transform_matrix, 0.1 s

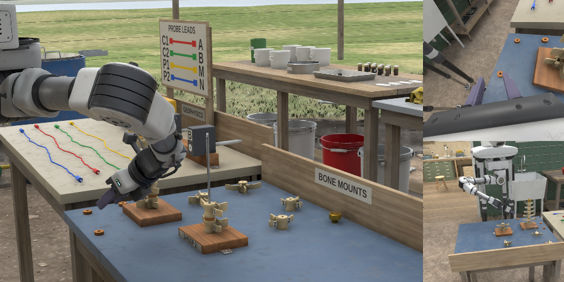R 461 60 96, -31 72 -62, 92 39 -1, 40. Base. Camera -126 -1349 546, 51 83 -21, 85 -53 -3
matrix: -0.237 0.920 -0.312 0.461 0.573 0.391 0.720 0.060 0.784 -0.008 -0.620 0.096; gripper: 0.040
base: 0.000 0.000 0.000

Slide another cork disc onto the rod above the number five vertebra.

matrix: -0.187 0.948 -0.257 0.456 0.569 0.318 0.759 0.104 0.801 -0.004 -0.599 0.079
